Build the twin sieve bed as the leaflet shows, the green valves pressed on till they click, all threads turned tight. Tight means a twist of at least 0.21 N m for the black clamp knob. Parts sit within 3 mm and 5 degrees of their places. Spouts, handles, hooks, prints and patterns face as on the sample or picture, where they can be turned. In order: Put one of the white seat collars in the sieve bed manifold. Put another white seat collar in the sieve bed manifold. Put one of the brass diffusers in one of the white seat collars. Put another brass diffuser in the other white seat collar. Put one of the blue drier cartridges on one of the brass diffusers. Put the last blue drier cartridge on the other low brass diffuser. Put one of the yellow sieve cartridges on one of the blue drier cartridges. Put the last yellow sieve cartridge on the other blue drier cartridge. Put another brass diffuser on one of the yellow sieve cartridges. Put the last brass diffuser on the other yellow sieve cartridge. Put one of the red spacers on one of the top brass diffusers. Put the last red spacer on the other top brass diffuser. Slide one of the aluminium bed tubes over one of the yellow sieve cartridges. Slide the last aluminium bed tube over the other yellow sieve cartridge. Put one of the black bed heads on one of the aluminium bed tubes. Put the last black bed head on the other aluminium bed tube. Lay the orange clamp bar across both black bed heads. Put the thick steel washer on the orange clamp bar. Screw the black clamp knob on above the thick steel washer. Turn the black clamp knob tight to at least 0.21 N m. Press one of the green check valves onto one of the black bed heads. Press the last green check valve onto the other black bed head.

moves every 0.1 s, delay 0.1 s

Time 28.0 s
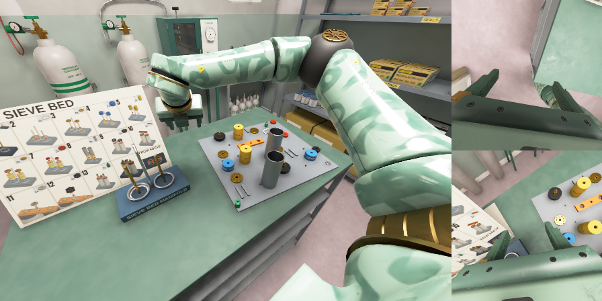C541 R478574365490584554598499520072e558522333 L373562237501600500583500555110e381523167 E466540

R543513533500491500500
R544515531499492500500
R544515530499492500500
R544516530499492499500
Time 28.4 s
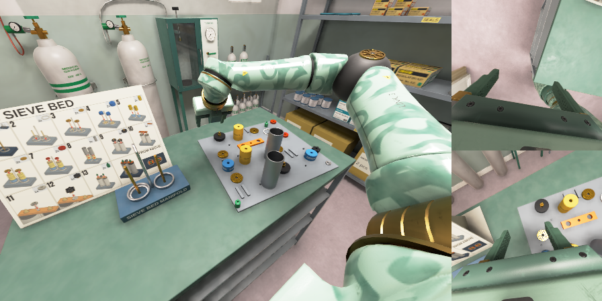C541 R496580378482584551595500533072e577530332 L373562237501600500583500555110e381523167 E466540

R545517529499492499500
R545518528500491500500
R545518527500491500500
R545518528499492500500
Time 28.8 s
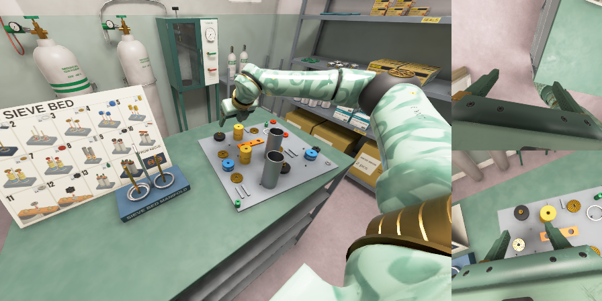C541 R515588390477585548589500545072e591537327 L373562237501600500583500555110e381523167 E466540

R545517528499492499500
R545517528500491499500
R545518527500491500500
R545518527499492500500
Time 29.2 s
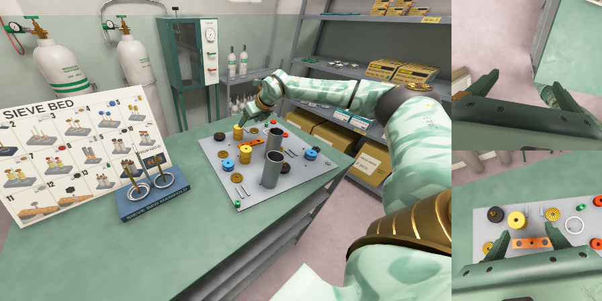C541 R534596401472586543583500555072e597541323 L373562237501600500583500555110e381523167 E466540

R544518527500492499500
R540517525500492499500
R534515522500493499500
R525512515500495499500
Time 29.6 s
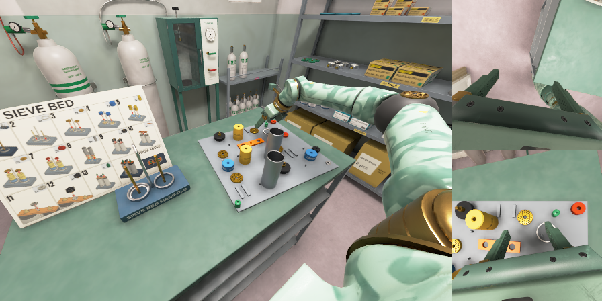C541 R551603412467586539576500564072e595545325 L373562237500600500583500555110e381523167 E466540

R515508509
R507503503501499500500e498499502
R502500501
hold
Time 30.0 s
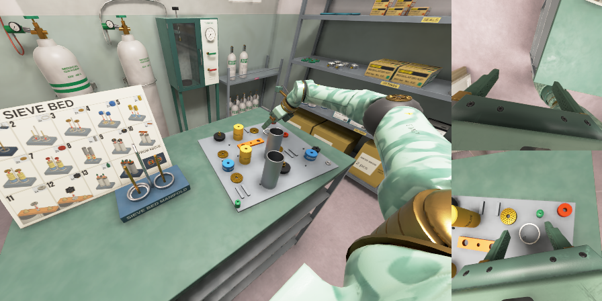C541 R557606415466586538574500567072e593545326 L374562237500600500583500555110e381523167 E466540

hold
R500505499
R500510500499500500500
R500515500
